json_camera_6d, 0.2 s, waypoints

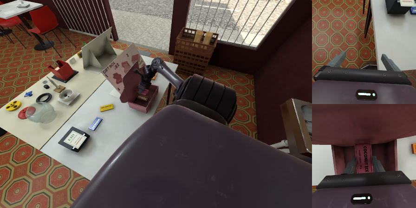R -109 -109 881, -32 41 85, 39 -76 51, 49. L -327 471 507, -48 19 86, 51 -73 45, 110. Base. Head -60 56. Camera 793, 0 -55 -83
{"right": {"position": [-0.109, -0.109, 0.881], "rotation": [-0.865, -0.495, -0.081, 0.389, -0.765, 0.513], "gripper": 0.049}, "left": {"position": [-0.327, 0.471, 0.507], "rotation": [-0.713, -0.654, -0.255, 0.511, -0.733, 0.449], "gripper": 0.110}, "base": [0.000, 0.000, 0.000], "head": [-1.047, 0.981]}

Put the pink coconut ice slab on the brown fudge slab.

{"right": {"position": [-0.109, -0.094, 0.902], "rotation": [-0.865, -0.495, -0.080, 0.390, -0.764, 0.514], "gripper": 0.040}, "left": {"position": [-0.327, 0.472, 0.507], "rotation": [-0.713, -0.653, -0.255, 0.511, -0.733, 0.448], "gripper": 0.110}, "base": [0.000, 0.000, 0.000], "head": [-1.047, 0.981]}
